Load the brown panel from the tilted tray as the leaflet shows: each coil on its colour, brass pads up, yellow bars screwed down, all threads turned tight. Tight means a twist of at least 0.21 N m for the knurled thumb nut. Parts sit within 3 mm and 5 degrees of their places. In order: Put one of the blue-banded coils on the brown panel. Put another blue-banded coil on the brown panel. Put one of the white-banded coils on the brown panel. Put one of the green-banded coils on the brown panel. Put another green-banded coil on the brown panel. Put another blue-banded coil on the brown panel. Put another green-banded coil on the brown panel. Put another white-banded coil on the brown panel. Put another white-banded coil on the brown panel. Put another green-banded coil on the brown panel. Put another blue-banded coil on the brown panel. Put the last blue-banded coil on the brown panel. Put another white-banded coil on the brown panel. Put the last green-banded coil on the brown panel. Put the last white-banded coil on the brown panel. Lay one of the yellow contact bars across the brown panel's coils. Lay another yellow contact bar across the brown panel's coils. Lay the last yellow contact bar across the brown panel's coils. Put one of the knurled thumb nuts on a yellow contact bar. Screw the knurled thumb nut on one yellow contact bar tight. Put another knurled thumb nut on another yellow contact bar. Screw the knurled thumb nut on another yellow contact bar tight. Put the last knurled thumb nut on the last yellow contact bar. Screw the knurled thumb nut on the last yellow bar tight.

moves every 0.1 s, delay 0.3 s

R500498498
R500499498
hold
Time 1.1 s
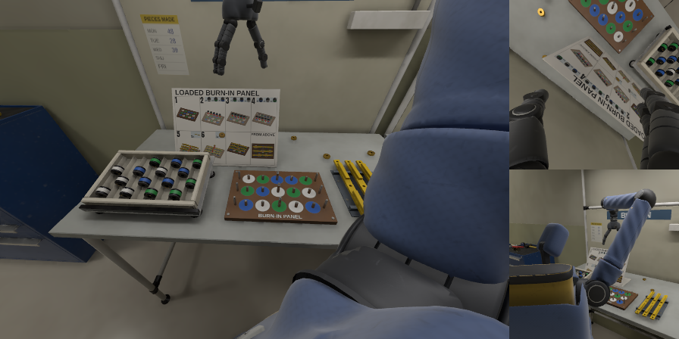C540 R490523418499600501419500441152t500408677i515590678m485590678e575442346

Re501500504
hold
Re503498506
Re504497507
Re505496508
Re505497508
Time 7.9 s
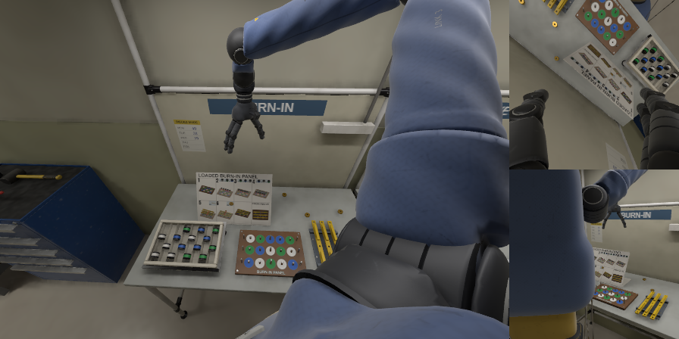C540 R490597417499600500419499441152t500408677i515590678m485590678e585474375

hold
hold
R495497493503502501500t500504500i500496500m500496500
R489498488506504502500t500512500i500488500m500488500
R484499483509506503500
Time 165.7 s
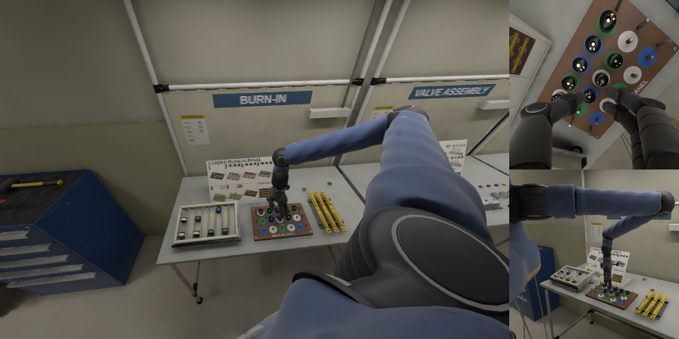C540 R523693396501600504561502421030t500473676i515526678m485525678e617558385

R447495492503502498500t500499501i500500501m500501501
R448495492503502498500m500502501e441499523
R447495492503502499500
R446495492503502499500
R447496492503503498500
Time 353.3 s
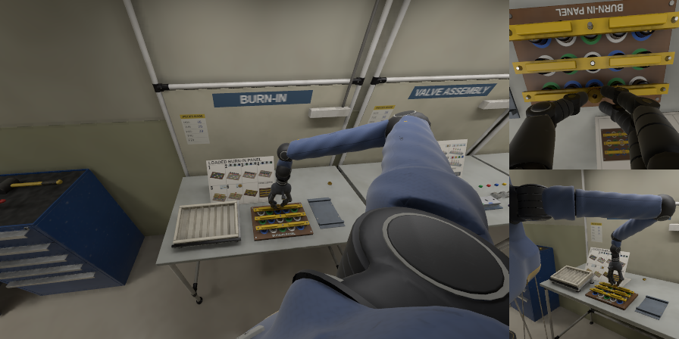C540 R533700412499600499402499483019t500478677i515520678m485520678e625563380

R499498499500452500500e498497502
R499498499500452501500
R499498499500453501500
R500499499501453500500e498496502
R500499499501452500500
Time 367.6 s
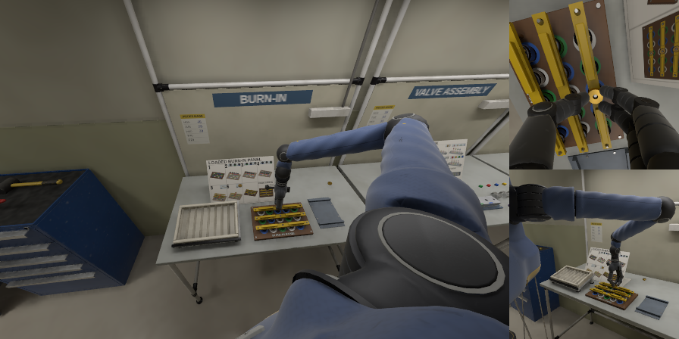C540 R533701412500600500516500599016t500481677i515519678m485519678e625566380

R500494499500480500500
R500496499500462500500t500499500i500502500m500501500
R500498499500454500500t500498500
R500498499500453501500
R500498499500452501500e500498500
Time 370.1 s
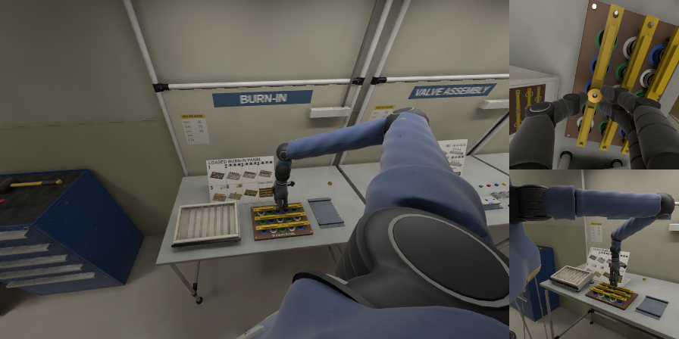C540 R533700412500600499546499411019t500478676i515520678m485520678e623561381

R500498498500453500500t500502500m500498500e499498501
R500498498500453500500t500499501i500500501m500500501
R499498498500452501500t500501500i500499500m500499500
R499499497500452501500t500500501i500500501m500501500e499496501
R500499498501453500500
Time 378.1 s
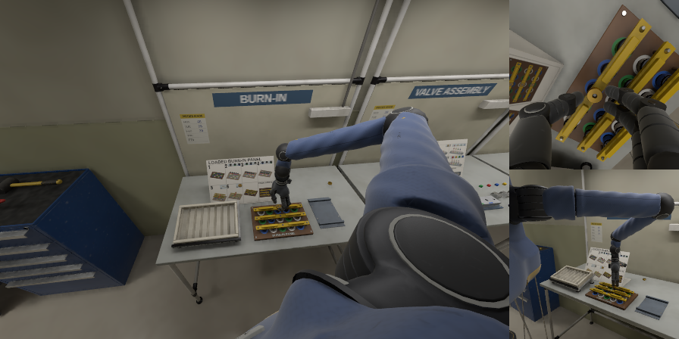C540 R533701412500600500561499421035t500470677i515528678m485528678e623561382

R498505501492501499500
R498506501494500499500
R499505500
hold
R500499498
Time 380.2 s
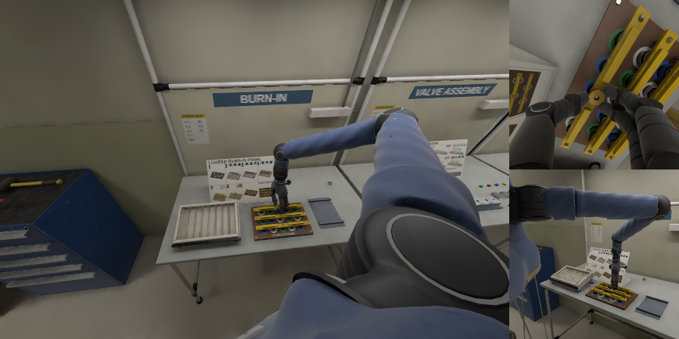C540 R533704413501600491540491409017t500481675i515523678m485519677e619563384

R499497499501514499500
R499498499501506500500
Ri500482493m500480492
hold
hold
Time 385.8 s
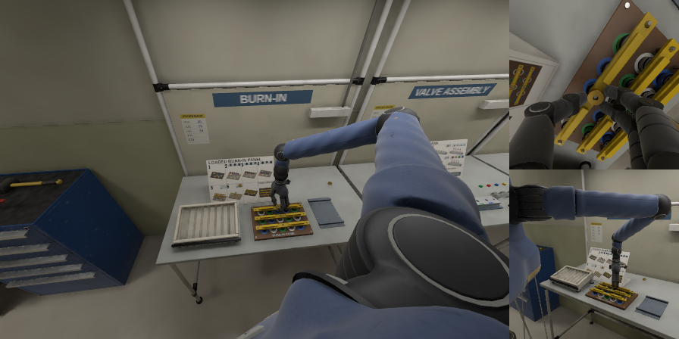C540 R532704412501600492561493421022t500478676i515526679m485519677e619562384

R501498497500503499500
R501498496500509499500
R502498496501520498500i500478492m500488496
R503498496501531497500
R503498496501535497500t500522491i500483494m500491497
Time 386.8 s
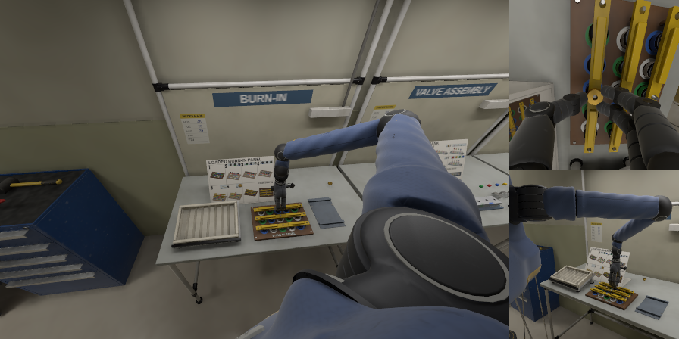C540 R532704412500600492507492401017t500478676i515521678m485515676e620564383

Rm500495497
hold
R504498495499503500500e500499500
R504498495499507499500e500499500
R504498495500510499500
R503498495500509499500
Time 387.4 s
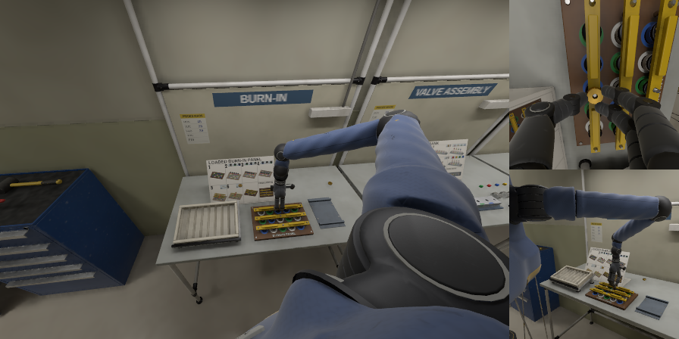C540 R532704412500600492503492400016t500478676i515521678m485512675e620564383

R503498495500507499500t500523490m500495499
R503499495499505499500
hold
hold
R502499496t500518492i500488495m500495498
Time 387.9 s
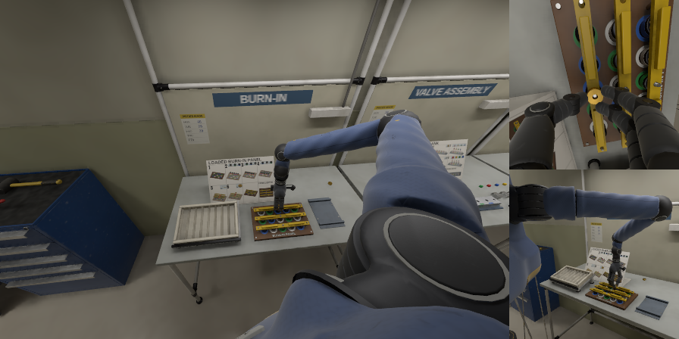C540 R532704412500600492491492401016t500478676i515521678m485514676e620564383

R502499498t500506498i500496499m500498500
Rt500499500i500501500m500501500
R502497498t500498500i500502500m500502500
R502488498t500497500i500503500m500503500
R502478501500502499500t500498500i500503500m500504500
R505471510501505499500t500498500
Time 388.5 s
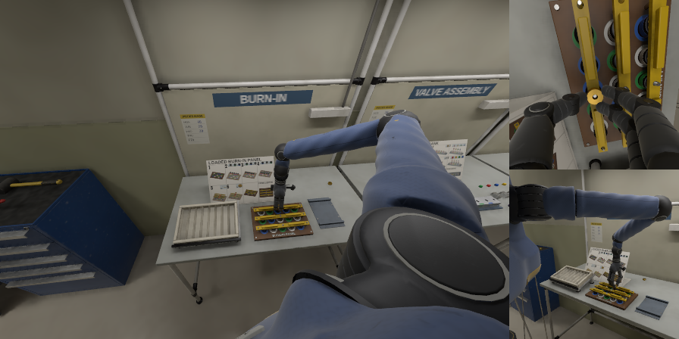C540 R532704412500600491491491401020t500476676i515522679m485515676e620564383

R508471522501507500500t500497500i500504500m500508501
R513482535501509500500t500495500i500505499m500510501e501493500
R517496545501510499500m500509501
R518504550502510499500i500502500m500506501
R519506550502510499500
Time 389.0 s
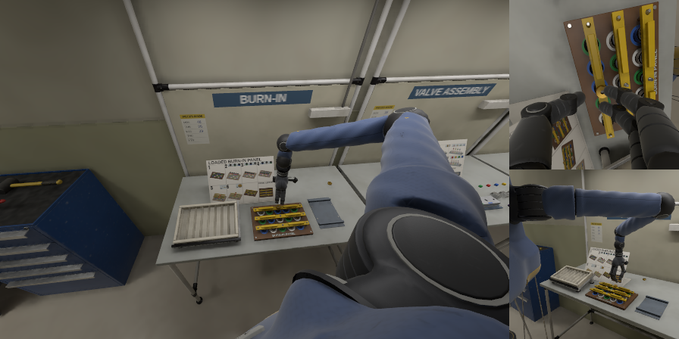C540 R536692422500600493481493402031t500472676i515527678m485523677e623560382

R519506549502510500500
R519505549503510500500
R519504549503510499500e481503511
R519505549503510499500e477503513
R518505550503510499500
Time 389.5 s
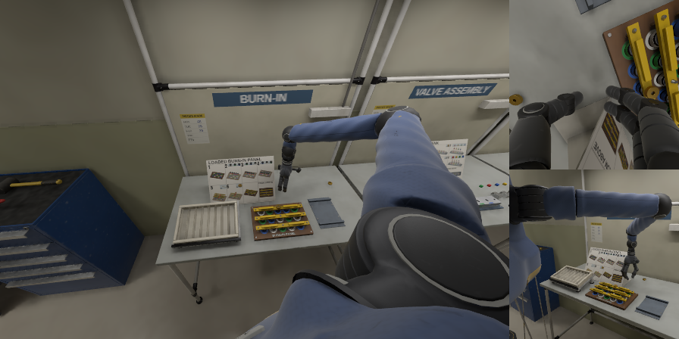C540 R546696450499600494463494407037t500469676i515529678m485529678e617562385

R517506550503510499500
R513505550503510499500
R506504551503509499500
R494507548503506499500
R484510541
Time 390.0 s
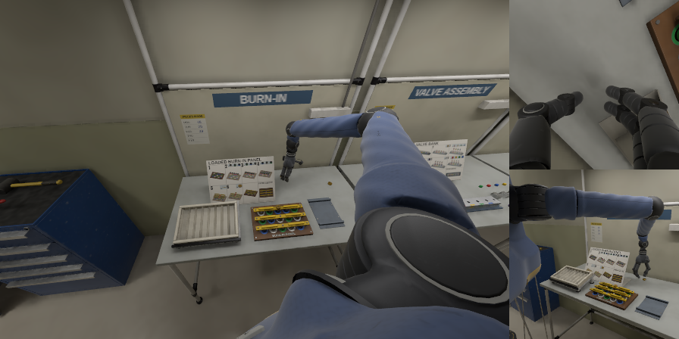C540 R555700478499600497446497416038t500469676i515529678m485529678e603565392

R485515525
R493518509
R499513501
R500506498
R500502497
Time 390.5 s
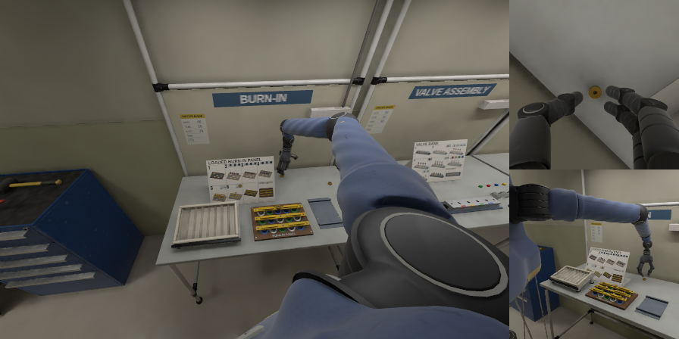C540 R552707495500600498442498418038t500469676i515529678m485529678e581574399

R500501497
R499500498
hold
hold
hold
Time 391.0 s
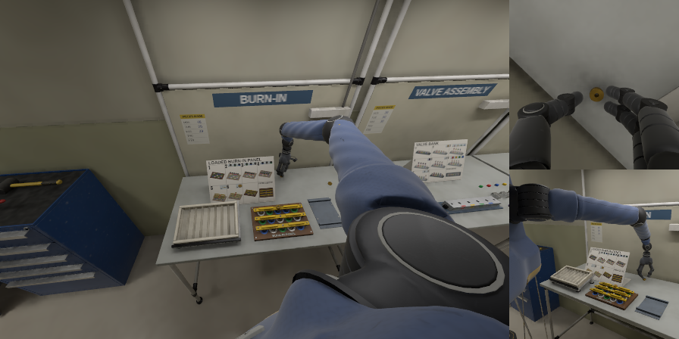C540 R551710496500600499442499418038t500469676i515529678m485529678e580575399

hold
R500498498
R499500498
R497502497
R496505496
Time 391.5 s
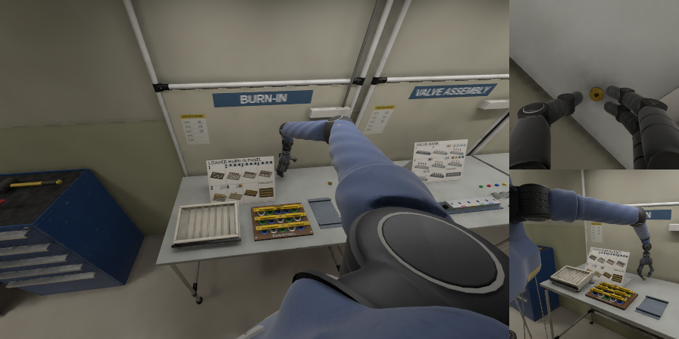C540 R551710496500600500442499418038t500469676i515529678m485529678e580575399

R498507497
R500508498
R500508498
R500506498
R500504497
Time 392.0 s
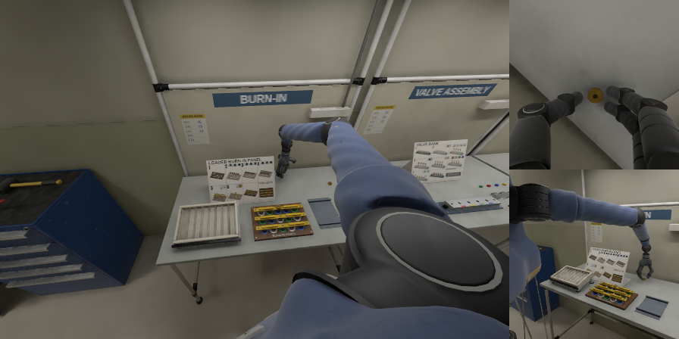C540 R550714496500600499442499418038t500469676i515529678m485529678e578578400

hold
R500502497
Rt500507501i500492500m500493501
Rt500511500i500488500m500489500
Rt500511500i500488500m500488500
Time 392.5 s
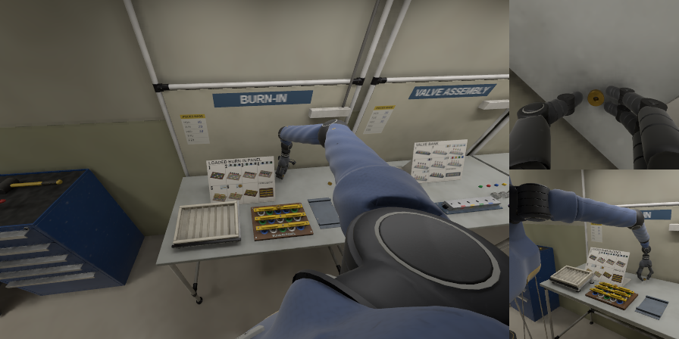C540 R550716496500600500442500418037t500469676i515529678m485529678e577580400

Rt500511500i500500499m500494500
Rt500501500i500499500m500499500
Rt500504498i500496498m500497498
Rt500507497i500492498m500494497
Rt500510496i500492498m500492497
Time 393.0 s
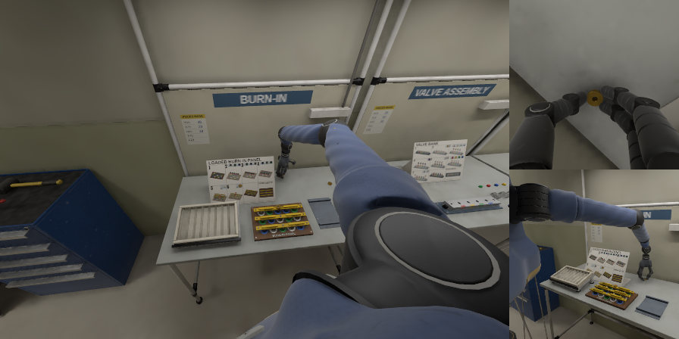C540 R550716497500600501442501419022t500477677i515521678m485520679e577579400

Rm500493498
Ri500495498
hold
hold
R501493493
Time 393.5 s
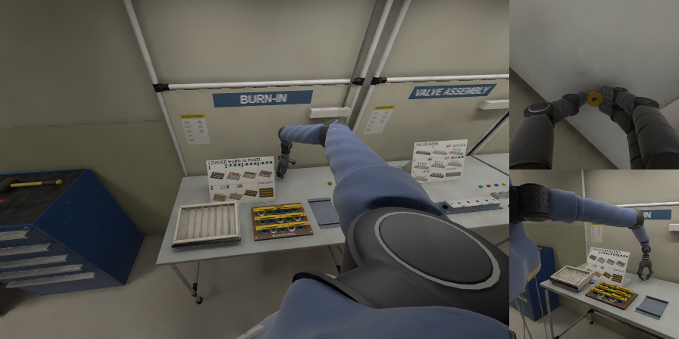C540 R550716496500600500442500419019t500477676i515518677m485519678e577580400

R503486488e509491499
R511485477499499501500
R516490463499496501500
R513491453500491500500
R503489448500486500500
R494488447499484500500
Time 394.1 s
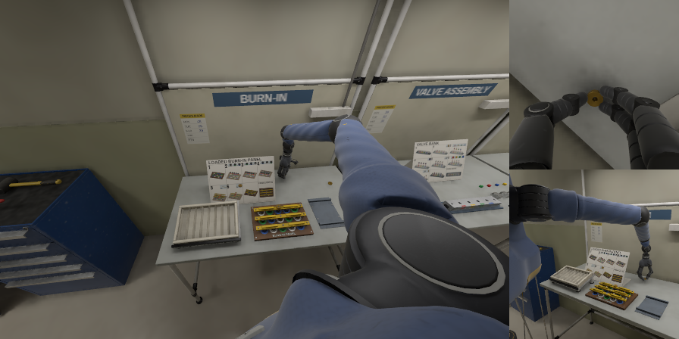C540 R555712487500600500444500417019t500477676i515519677m485519678e592572396

R488487448499484501500
R485486449499483501500e524489488
R486487449498483500500
R486486449498484500500
R487486448499484500500
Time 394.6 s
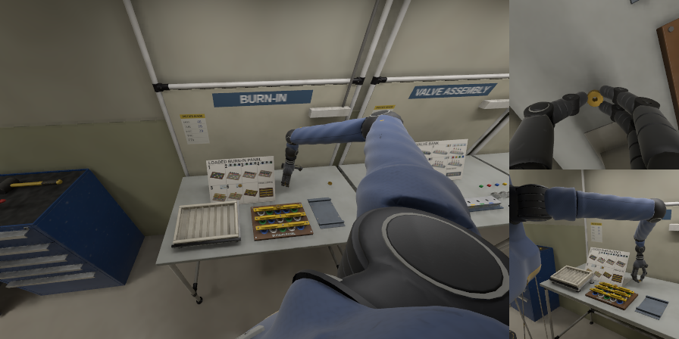C540 R552706460500600501470501405019t500478676i515519677m485519678e614565387

R486486448499483501500
R486486449499483501500
R486486449499484500500
R485486449499484500500
R485486449498484500500e509494494
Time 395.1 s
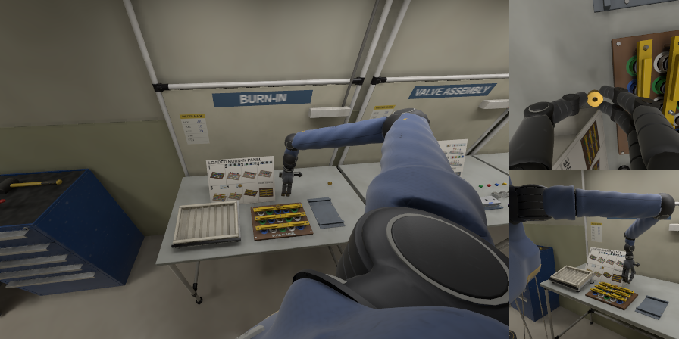C540 R544699433500600501500501400019t500478676i515519677m485519678e625561379

R486487449498483500500
R486492450499484500500
R488499453499485500500
R491507468499488500500
R495513484499492500500
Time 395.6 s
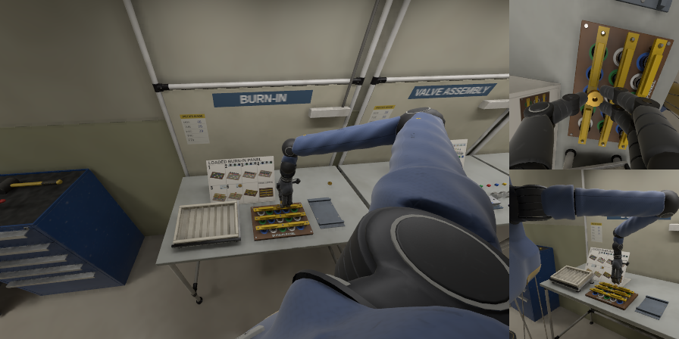C540 R537693406500600500529500404019t500478676i515519677m485519678e630560376

R498512494499496500500
R500507498
R500502498
R500500498
hold
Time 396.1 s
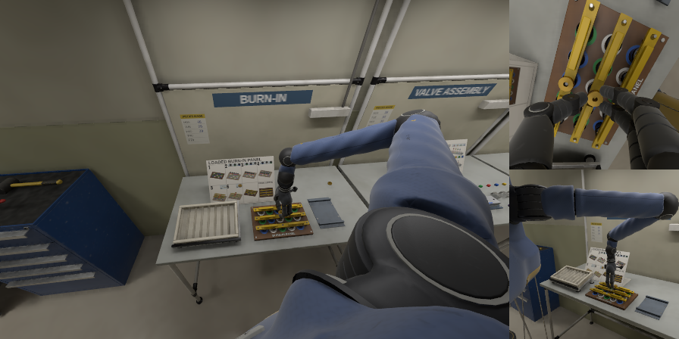C540 R535699398500600499542499409019t500478676i515519677m485519678e628562377

R499499499
R499499499
hold
hold
R499501498
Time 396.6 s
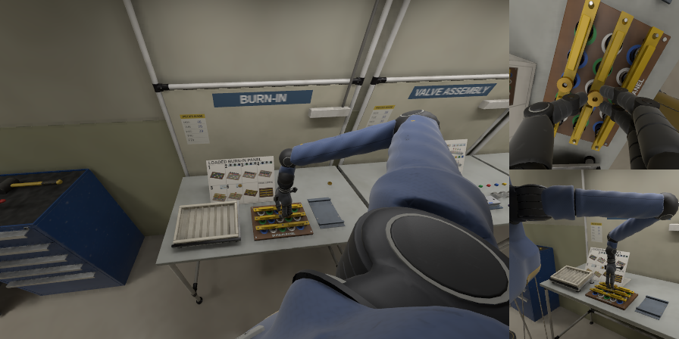C540 R535700398500600499542499409019t500478676i515519677m485519678e628562378

R498504498
R499504498
R500502499
R500501499
R501501499t500508498m500492497
R500502498
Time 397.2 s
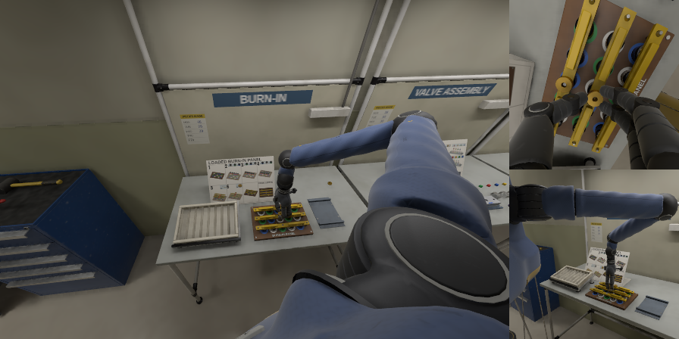C540 R535701398500600499542499409019t500478676i515519677m485519678e627563378

R499502498
R499501499
hold
R499501498
hold
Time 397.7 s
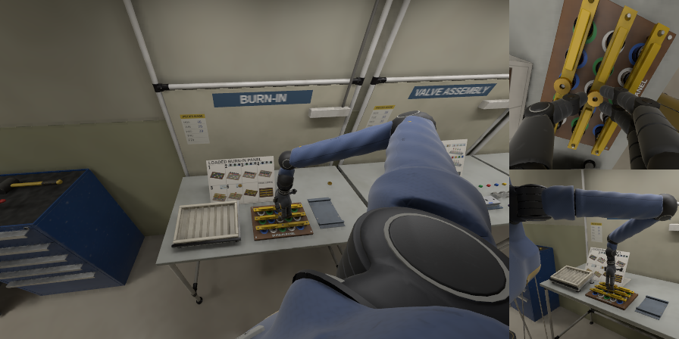C540 R535702398500600499542499409019t500478676i515519677m485519678e627563378

R499501499
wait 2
R499501498500517500500
R499501499501533500500e500499500
R499501499501540500500
R499501499500538500500t500506498i500496499m500494498
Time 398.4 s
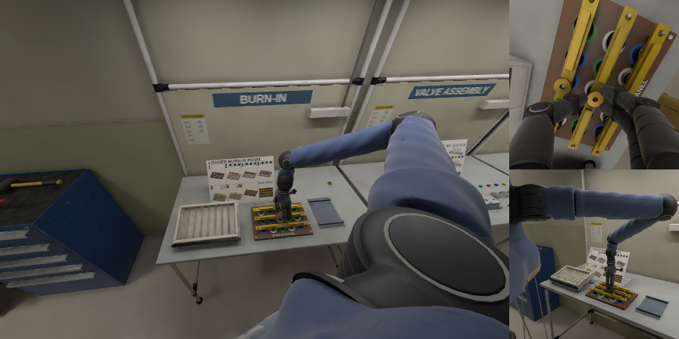C540 R535703398500600499533499406019t500478676i515519677m485519677e627563379

R499501499500524500500t500502500i500498500m500498500
R499501499500509500500t500499500i500501500m500501500
Rt500498500i500502500m500502500
Rt500497500i500503500m500503500
Rt500497500m500503500
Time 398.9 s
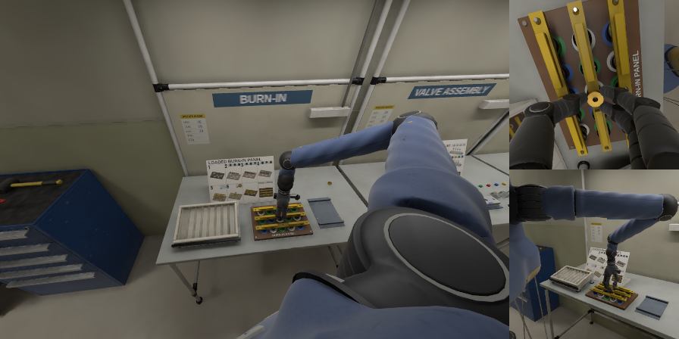C540 R535703398500600499484499401020t500477676i515519677m485520678e627563378

Ri500502500
Rt500499500
R499497498
R499491498i500501500m500501500
R500485498500497500500t500503500i500497500m500497500
R500488499500480500500t500504500m500496500
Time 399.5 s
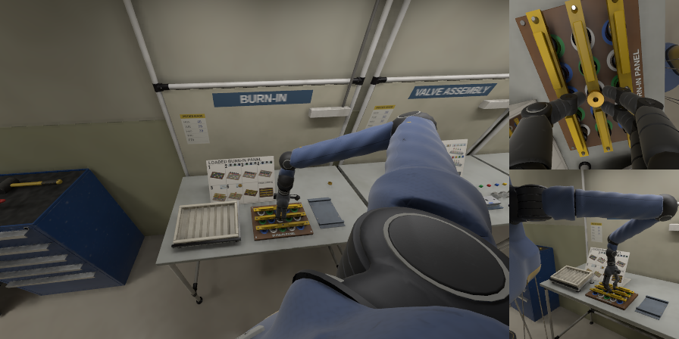C540 R535703398500600499483499401028t500474676i515523678m485524678e627563378

R499495499500461500500t500504500i500496500
R498499499500452500500t500504500i500496500m500496500e497497503
R498499498500451500500t500501500i500499500m500499500
R499498498500451500500t500501500
R500499497500450500500t500502500i500499500m500499500
